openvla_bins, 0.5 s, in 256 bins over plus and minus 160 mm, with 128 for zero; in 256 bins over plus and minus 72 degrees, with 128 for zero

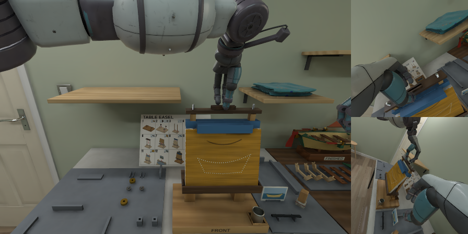R 511 33 441, -17 88 44, -81 -38 45, 34, tips 21 31 153, 33 85 154, 9 86 154. L 159 -53 532, 1 93 37, 1 37 -93, 28, tips 21 -34 154, 33 -83 155, 9 -82 154. Base. Head 0 20. Camera 1388, 0 -94 -34

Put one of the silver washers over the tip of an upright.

128 128 128 128 128 128 73 128 128 128 128 128 128 128 128 128 128 109 121 128 128 128 60 128 128 128 128 128 128 128 128 128 128 128 128 128 128
